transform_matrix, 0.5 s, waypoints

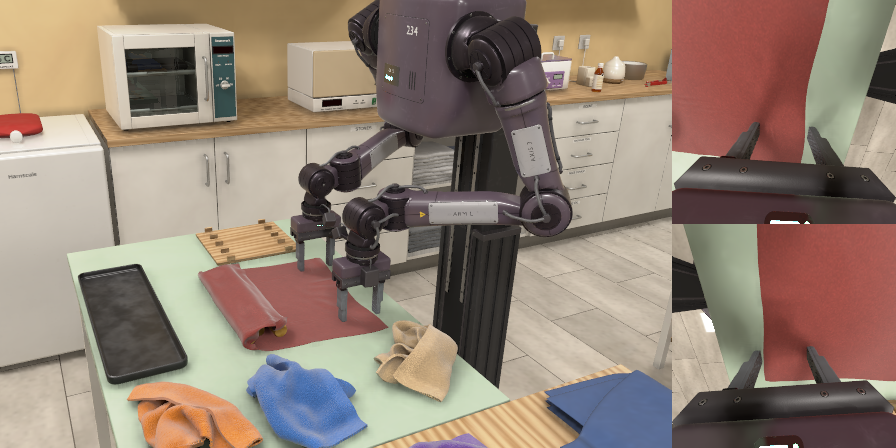R 254 -146 813, 0 0 -100, 100 0 0, 64. L 268 101 813, 0 0 -100, -100 1 0, 68. Base. Camera 855 1122 1482, -43 -82 -38, -89 45 2
right matrix: 0.004 1.000 0.003 0.254 1.000 -0.004 -0.001 -0.146 -0.001 0.003 -1.000 0.813; gripper: 0.064
left matrix: -0.005 -1.000 0.002 0.268 -1.000 0.005 -0.004 0.101 0.004 -0.002 -1.000 0.813; gripper: 0.068
base: 0.000 0.000 0.000

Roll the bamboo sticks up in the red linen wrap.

right matrix: 0.004 1.000 -0.006 0.252 1.000 -0.004 -0.003 -0.146 -0.003 -0.006 -1.000 0.811; gripper: 0.056
left matrix: -0.005 -1.000 -0.006 0.268 -1.000 0.005 0.000 0.101 0.000 0.006 -1.000 0.811; gripper: 0.057
